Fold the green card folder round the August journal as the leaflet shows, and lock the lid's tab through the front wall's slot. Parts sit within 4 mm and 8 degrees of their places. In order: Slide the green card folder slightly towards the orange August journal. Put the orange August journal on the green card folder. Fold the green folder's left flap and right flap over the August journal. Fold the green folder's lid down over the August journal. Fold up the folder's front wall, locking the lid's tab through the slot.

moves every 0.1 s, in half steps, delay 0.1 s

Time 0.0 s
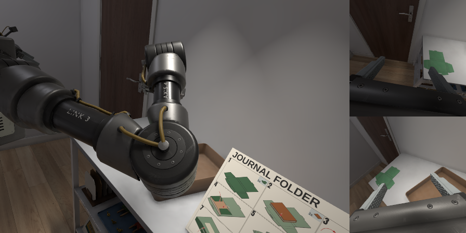C521 R494549430497550586600504501110e501546319 L322553522558554561568509427110e221512464

hold
B505500501
B517500503
B533500505
B545500506
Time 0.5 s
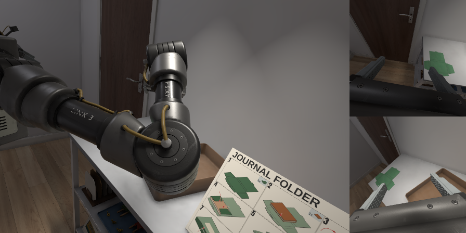C521 R495549434497550587600504501110e503546322 L322552524558554562568509428110e222512466

B553500508
B553500509
B547500508
B535500506
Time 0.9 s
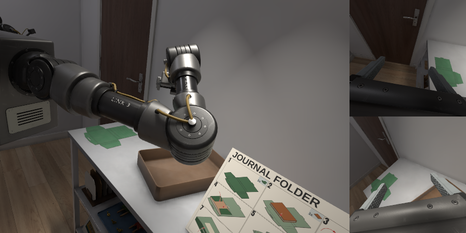C521 R504550459495551586600504503110e512546344 L330554546556554562570509429110e229512483

B519500503
hold
hold
hold
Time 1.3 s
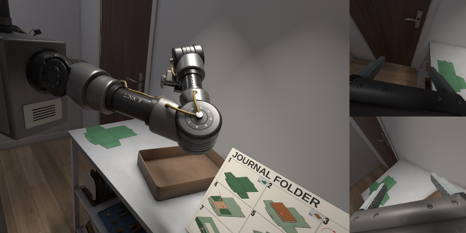C521 R506550466494551586600504504110e517546354 L331554551556554563570509430110e232512490

hold
hold
hold
hold
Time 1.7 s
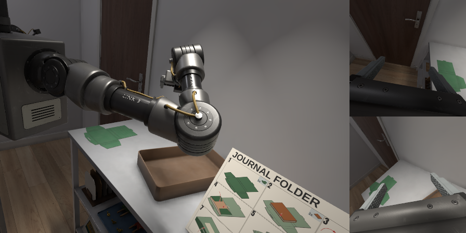C521 R506550466494551586600504504110e517546354 L331554551556554563570509430110e232512490

hold
hold
hold
hold
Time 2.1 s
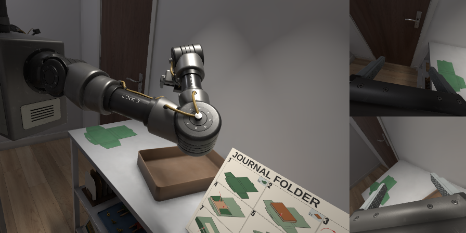C521 R505549465495550586600504504110e517546354 L331553551556554563570509430110e232512490

L497502500499498499500
L492506503497496497500
L482512507494492494500
L475520512491488492500e486532492
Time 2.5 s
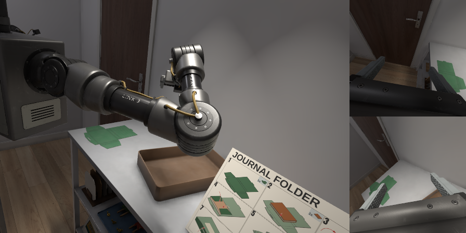C521 R506549465495550586600504504110e517546354 L330554551555554563572507431110e232513490

L471528513490484487500e486538489
L466538515487480485500e486546489
L466548515483478483500e483560489
L471558513480478481500e487572493
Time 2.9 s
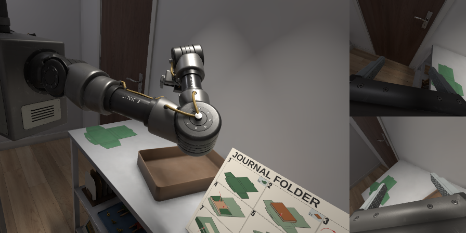C521 R505549465494550586600504504110e517546354 L323561554553555565580494440110e229521488

L478570509477478481500
L492582506474478478500e501592504
L508592500470480477500e512602511
L531596491468484475500
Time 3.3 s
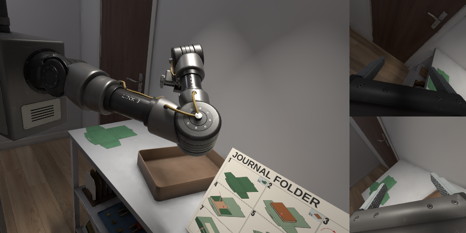C521 R505549465494550586600504504110e517546354 L320576556551558563585472456110e227538487

L553600485467488477500
L580600477466492478500e552606539
L605596468464498479500e569600550
L627586458466504484500e585592556
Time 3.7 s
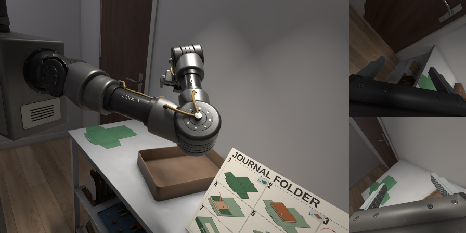C521 R505549465495550586600504504110e517546354 L333597552557563552581449473110e235561493

L645576445469510486500e600582563
L656562433472514492500e616566570
L661552422474520498500e629550574
L657540415480524503500e637528574
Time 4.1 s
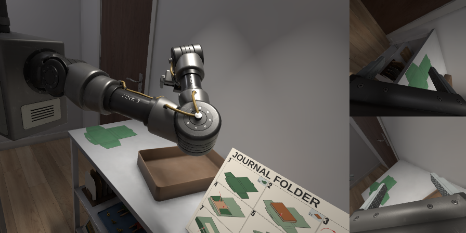C521 R505549465495551586600504504110e517546354 L364612540566568533575437479110e255579506

L650532408487528507500e644510572
L635524408496530513500e646490568
L616520412500530517500e647472561
L600518416507528521500e645458554
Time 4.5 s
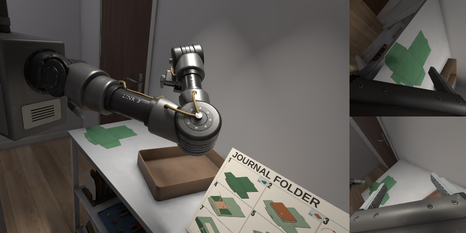C521 R506549465495551586600504504110e517546354 L394619522566574515574440469110e285582520

L581518428515526522500e642446543
L564514439520526522500e634436531
L546514455523524522500e622432520
L533512471526520522500e613428512
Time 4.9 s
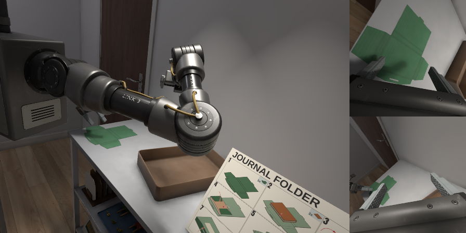C521 R506549465495550586600504504110e517546354 L410623508556582512574457449110e314571529

L522510488527516521500e602428504
L517506497529516519500e592430497
L510504507529512516500e579434493
L507500513527510515500e570444487
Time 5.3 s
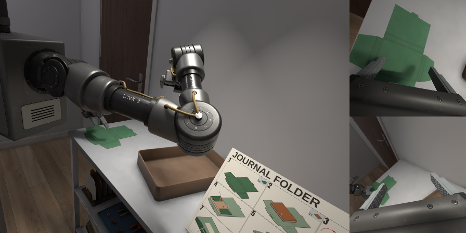C521 R506549465495550586600504504110e517546354 L415625505546586523572479433110e336557530

L505498515524508512500e558450489
L502496516519506510500e544462486
L500496514516504507500e531470494
L502496510510504504500e521480490
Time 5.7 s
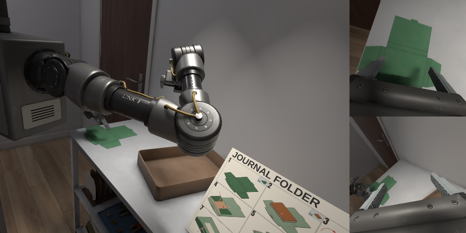C521 R506549465495550586600504504110e517546354 L416624509541585534569496428110e348547528

L500498506506502503500
hold
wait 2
R500500500
R504502501500502503500
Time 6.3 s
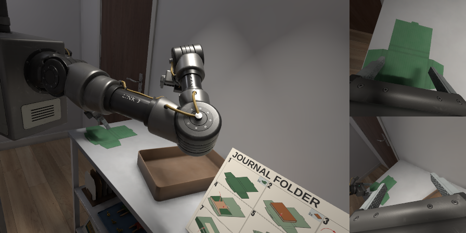C521 R506549465495550586600504504110e517546354 L416624510540584537568500427110e351544527

R513504504499506504500
R521508507497510509500e503502508
R528512508497514511500e503506511
R537518508497516514500e502508510
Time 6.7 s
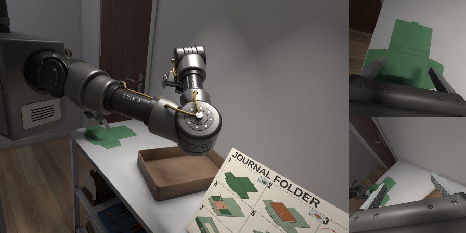C521 R509551466496551586600509499110e517546355 L416624510540584537568500427110e351544527

R544524509495520517500e503504511
R550528509493524519500e504504513
R557534510492526520500e504506513
R561540509491528521500e505506515
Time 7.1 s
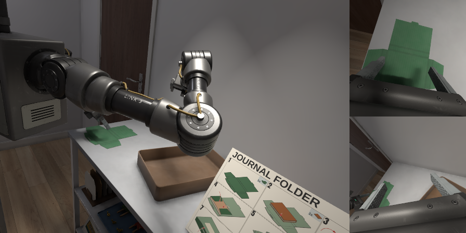C521 R518556468503555584596521484110e518548357 L416624510540584537568500427110e351544527

R567546506491532521500e505506518
R569554503489536523500e506506523
R572562500486538523500e506506520
R575564497486538523500e506504523
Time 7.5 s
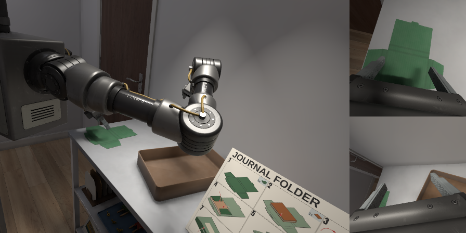C521 R533567469512562578585534460110e519549361 L416624510540584537568500427110e351544527

R575568492485540522500e506502523
R576572484482544519500e508498527
R576574476482546516500e506498523
R576572467482546513500e506496525
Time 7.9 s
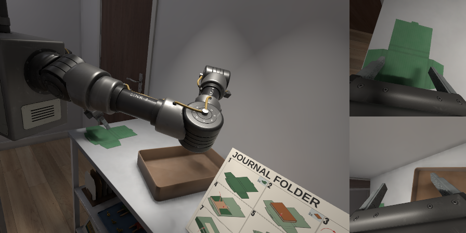C521 R548581467522573565564539434110e520549366 L416624510540584537568500427110e351544527

R576572459480546512500e506494525
R575566453480546509500e506494528
R573562445477546506500e506490525
R570554439477546503500e506490528
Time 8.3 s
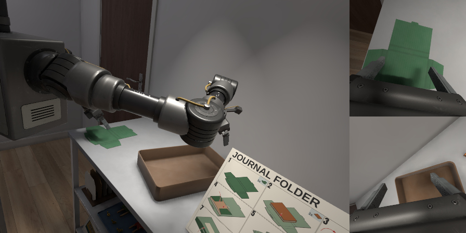C521 R564596459534583545535533412110e521548371 L416624510540584537568500427110e351544527

R568544432479546499500e506486525
R565534427479544496500e505486521
R565524421481544493500e505482518
R561516420481540490500e503484520
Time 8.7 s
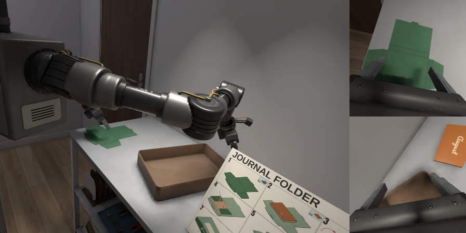C521 R579605444544588519505519402110e523546376 L416624510540584537568500427110e351544527

R556508418481540490500e505482515
R551500421483536489500e503482517
R545494424484532488500e502488513
R540488430486530489500e503488511
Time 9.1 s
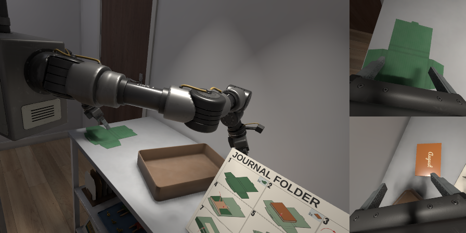C521 R590606428552585495479507403110e523542379 L416624510540584537568500427110e351544527

R534486433487528488500e503486508
R529484441488524489500e502488510
R524484449490520490500e503490506
R519486460491516492500e502492507
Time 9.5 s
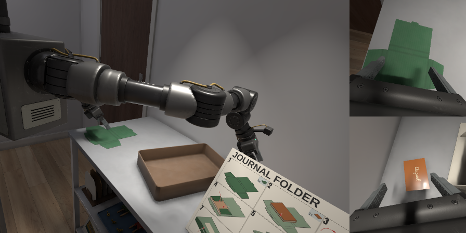C521 R597604414556580478461502408110e524539381 L416624510540584537568500427110e351544527

R514488469494512494500e501494504
R508492480496508496500e503496503
R504496490e501498501
Re503498500
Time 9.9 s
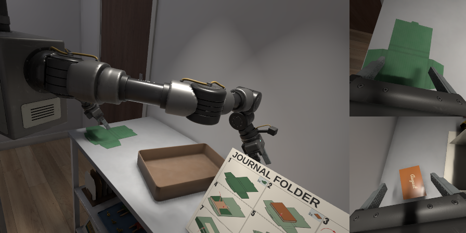C521 R600602409557577470454500411110e524538382 L416624510540584537568500427110e350544527

R499498499
hold
hold
hold
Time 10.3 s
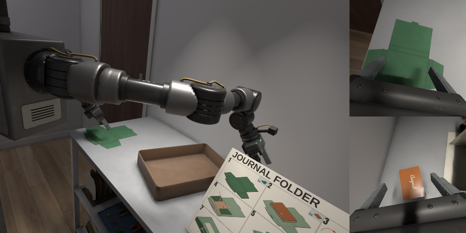C521 R600601408557577470454500411110e524538382 L416624510540584537568500427110e351544527

R506540497 L499524499500500500490e507496498
R511578494 L497548497500500500483e508510494
R517598491 L497556497e503528494
R517594494 L497548497500500500487
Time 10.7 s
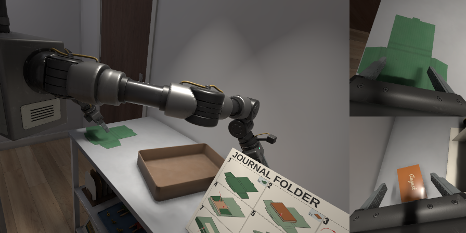C521 R601612407557577470454499411110e524541383 L415630509539584537568500427096e352544526

R513582493501498499500 L497536497
R508566494 L496526499
R506548494 L497524497
R504532499 L499520499
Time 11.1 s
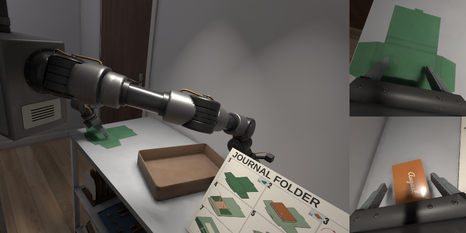C521 R604628406557576471454500411110e523548387 L415638509539584537568500427090e351551526

R503516500 L500512500
hold
hold
hold
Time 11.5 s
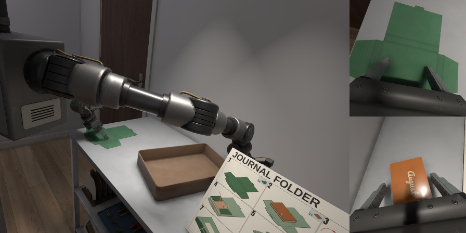C521 R605631406557577471455500411110e523551389 L415639509540584537568500427090e350553526

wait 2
R501520499 L534504502
R506538497 L565504504
R508542497 L569504503
R508532497 L552504503
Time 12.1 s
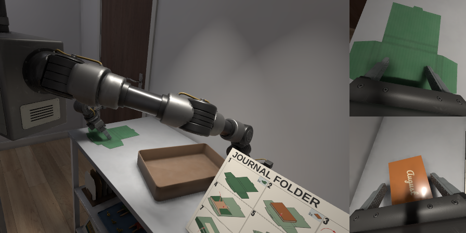C521 R605634405558576471455500411110e522553391 L421639509540584537568500427090e354553524

R503516500 L528504502
R500502500
hold
hold
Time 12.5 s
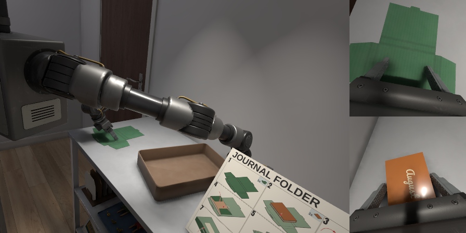C521 R606639405557577471455500411110e522556393 L428639509540584537568500427090e358553521

R500500500500500500486
R500500500
hold
hold
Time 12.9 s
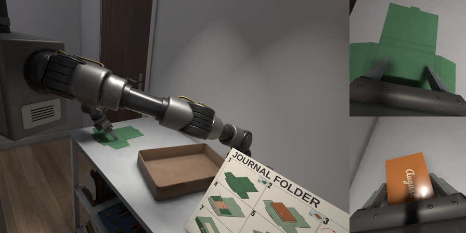C521 R606639405558577471455500411103e522556393 L428639509540584537568500427090e358553521

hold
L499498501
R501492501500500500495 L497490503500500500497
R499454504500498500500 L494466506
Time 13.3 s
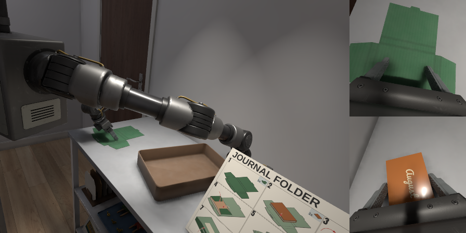C521 R606639405557577471455500411100e522556393 L428639509540584537568500427090e358553521

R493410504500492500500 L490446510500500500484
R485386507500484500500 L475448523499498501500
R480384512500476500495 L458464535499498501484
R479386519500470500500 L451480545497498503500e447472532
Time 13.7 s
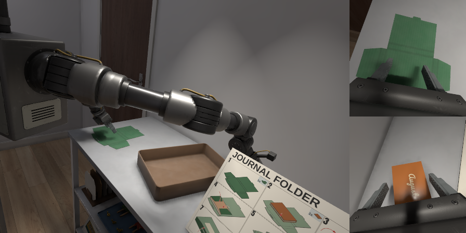C521 R604621406560576476462500407102e523547383 L425630513539584537569500427067e356547524

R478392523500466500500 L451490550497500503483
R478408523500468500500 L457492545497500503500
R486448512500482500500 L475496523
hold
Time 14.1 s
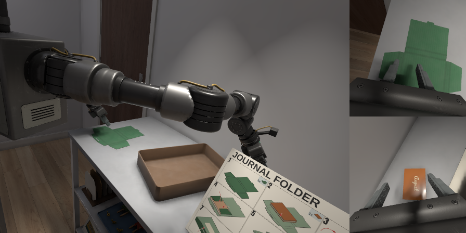C521 R600600411564576489483500401097e522538368 L415627522537586536569500428043e344543530

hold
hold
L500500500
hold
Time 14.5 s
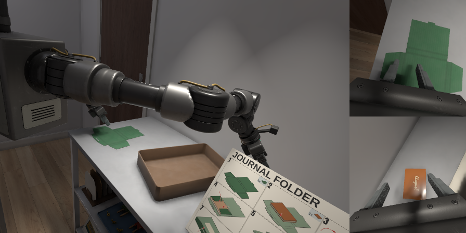C521 R600600411564576490484500401097e522537367 L415628522537586536569500428043e343543530

R499504499500502500513 L494498503500500500488
R503538494500510503500 L479496519499500501500
R507574490501518504500 L464494537497498503476
R510592490501524504500 L454492548
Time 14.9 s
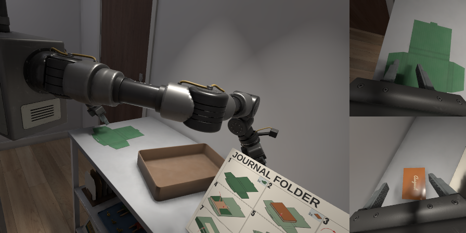C521 R600605410562577487479500402108e522538369 L412627524537586535569500428036e341542531

R508596489501524504500 L450492549497500503481
R508592489501522504500 L453492543497500503500
R508592486501518504500 L457492539497498503497
R510580490500512503500 L468494530
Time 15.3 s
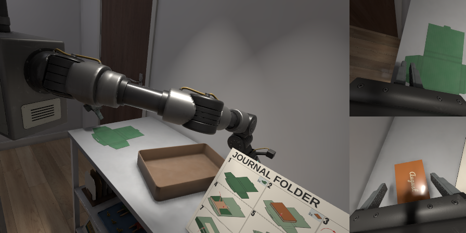C521 R602625407557579478463500407110e523545380 L403625534535587534570500428003e328540534

R511564494 L476494524499500501495
R508546497 L481496517
R506530497 L483498514
R501514499
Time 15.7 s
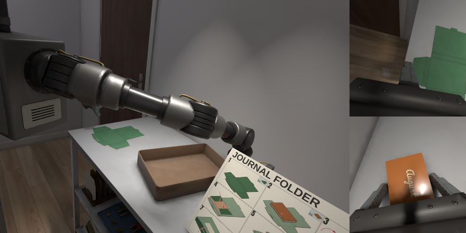C521 R604638406555580476460500408110e522553389 L398624539534588533570500429000e321539536

hold
hold
R500502500
R500502500500500500481
R500502500
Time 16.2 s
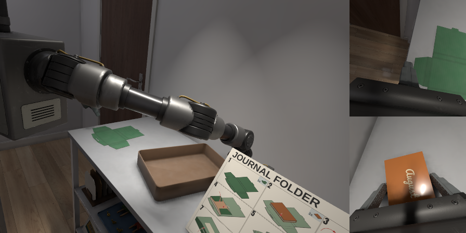C521 R605639406555580476460500408110e522555390 L397624539534588533570500429000e320539536

hold
hold
hold
hold
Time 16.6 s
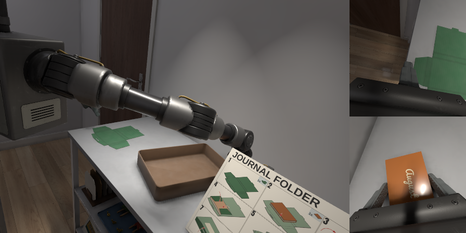C521 R605639406555580476460500408098e522555390 L397624539534588533570500429000e320539536

R500492500
R500480500
R499460499500500500490
R497442500 L497498500
R496420504500494500500
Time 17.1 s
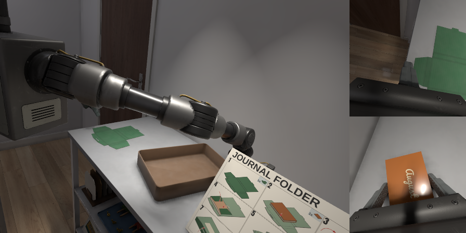C521 R605635406555580476460500408098e522552388 L397624539534588533570500429000e320539536

R493402510500488500500
R486396517500480500500
R479398524500472500500
R474402530500464500500
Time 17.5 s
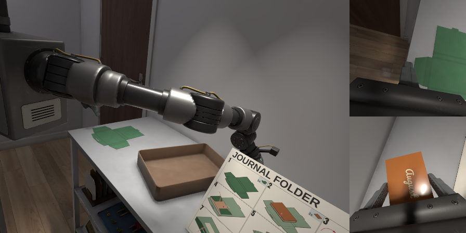C521 R603617408557580481468500405098e523543379 L397624540534588533570500429000e320539536

R468408536500462500500
R458422540500462500500
R449438545500462500500
R437458551500462500500
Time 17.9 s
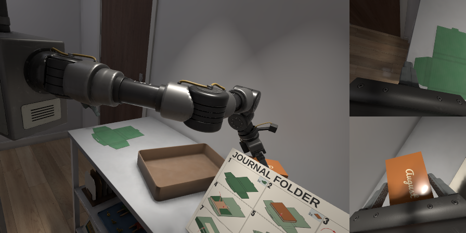C521 R596598415560580496494500400098e521537367 L397624539534588533570500429000e320539536

R425476555501462501500
R413492558501462501500
R408502558500462500500
R404508560500462500500
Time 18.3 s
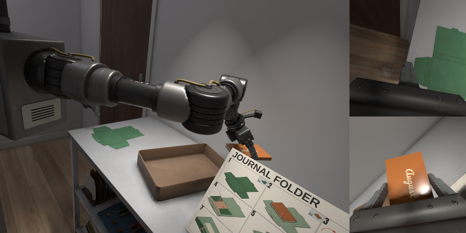C521 R582592426559580512520500402098e520535360 L397624539534588533570500429000e320539536

R404512560500464503500
R404512560500464503500
R402512561501462501500
R401510560501462501500
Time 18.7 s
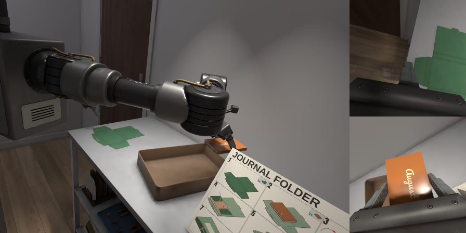C521 R562594438554580527545499411098e519535359 L397624539534588533570500429000e320539536

R401510557499464501500
R402512558499464501500
R401512560501462501500e508502530
R401510560501462501500e511500532
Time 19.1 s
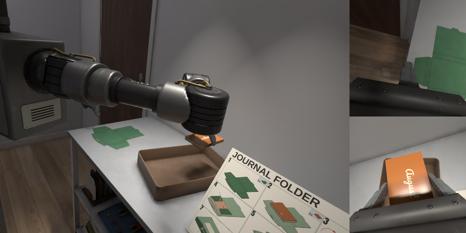C521 R542596450545580540567499426098e520536362 L397624539534588533570500429000e320539536

R401508557501464501500
R399510556499464501500
R401510557500464500500
R402510556500464500500
